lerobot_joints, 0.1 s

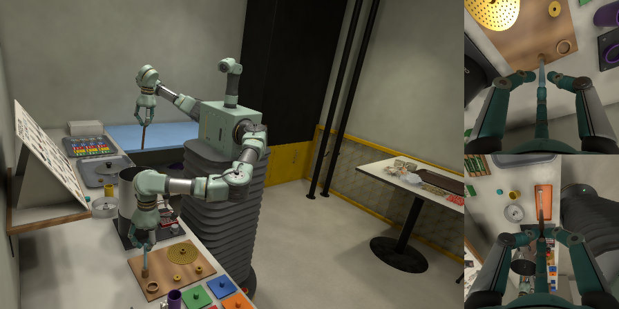R joints 124 61 -90 131 -105 124 69, 332 -273 1165, 7 0 -100, -77 64 -5, 8, tips 0 -11 146, 10 6 146, -12 6 146. L joints 76 41 -81 82 -135 107 97, 565 275 906, 1 0 -100, -1 100 0, 22, tips 0 19 147, 17 -10 147, -17 -9 146. Torso joints 397. Base. Camera 909 1035 1573, -63 -69 -35, -77 63 12
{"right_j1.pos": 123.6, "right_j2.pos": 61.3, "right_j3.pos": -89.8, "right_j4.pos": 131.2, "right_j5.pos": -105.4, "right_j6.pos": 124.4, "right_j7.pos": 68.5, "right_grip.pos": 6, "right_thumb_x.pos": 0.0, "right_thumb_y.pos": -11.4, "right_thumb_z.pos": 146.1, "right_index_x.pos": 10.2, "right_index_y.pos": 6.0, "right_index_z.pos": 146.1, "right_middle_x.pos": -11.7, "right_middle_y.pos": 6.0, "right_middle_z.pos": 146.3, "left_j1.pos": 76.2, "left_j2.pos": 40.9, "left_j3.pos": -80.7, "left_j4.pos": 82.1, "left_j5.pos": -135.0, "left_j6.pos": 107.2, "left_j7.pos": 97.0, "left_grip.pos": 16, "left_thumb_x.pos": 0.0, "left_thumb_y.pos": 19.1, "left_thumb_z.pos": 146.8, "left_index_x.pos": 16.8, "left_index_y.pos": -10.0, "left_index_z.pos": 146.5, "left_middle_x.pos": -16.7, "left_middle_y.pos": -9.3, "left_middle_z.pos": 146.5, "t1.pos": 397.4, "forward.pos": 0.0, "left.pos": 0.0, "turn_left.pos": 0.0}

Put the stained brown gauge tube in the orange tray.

{"right_j1.pos": 117.4, "right_j2.pos": 73.4, "right_j3.pos": -94.2, "right_j4.pos": 139.6, "right_j5.pos": -113.7, "right_j6.pos": 118.7, "right_j7.pos": 65.3, "right_grip.pos": 0, "right_thumb_x.pos": 0.0, "right_thumb_y.pos": -9.2, "right_thumb_z.pos": 144.9, "right_index_x.pos": 5.2, "right_index_y.pos": 3.2, "right_index_z.pos": 143.2, "right_middle_x.pos": -6.0, "right_middle_y.pos": 4.0, "right_middle_z.pos": 143.3, "left_j1.pos": 76.2, "left_j2.pos": 40.8, "left_j3.pos": -80.7, "left_j4.pos": 82.0, "left_j5.pos": -135.0, "left_j6.pos": 107.2, "left_j7.pos": 97.0, "left_grip.pos": 16, "left_thumb_x.pos": 0.0, "left_thumb_y.pos": 19.0, "left_thumb_z.pos": 146.8, "left_index_x.pos": 17.2, "left_index_y.pos": -10.1, "left_index_z.pos": 146.6, "left_middle_x.pos": -16.6, "left_middle_y.pos": -9.1, "left_middle_z.pos": 146.5, "t1.pos": 397.4, "forward.pos": 0.0, "left.pos": 0.0, "turn_left.pos": 0.0}
